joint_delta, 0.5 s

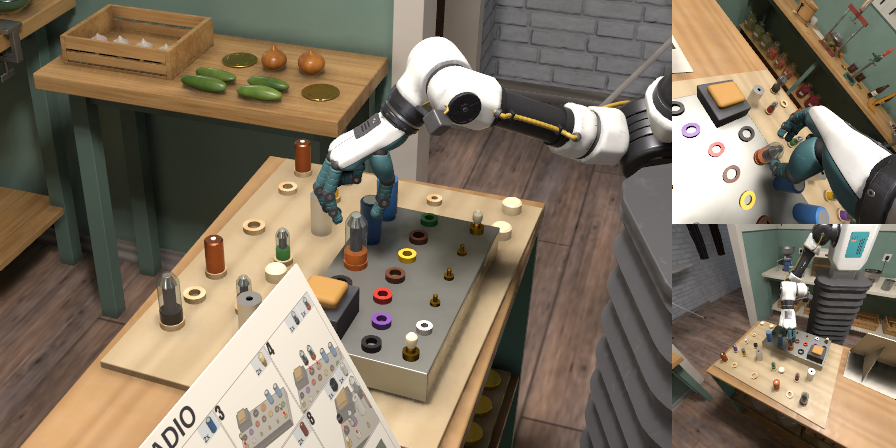R joints -2 29 120 26 -76 11, 430 -316 151, 2 3 -100, 100 7 2, 39, tips 15 20 124, 24 74 126, 6 74 125, -10 41 65, -21 39 59. Torso joints 458. Base. Camera 483 873 882, -2 -85 -53, -100 2 0

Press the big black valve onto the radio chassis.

R698357339408431396502t500499500i500501500m500502500r500499502l500500500 B500500500
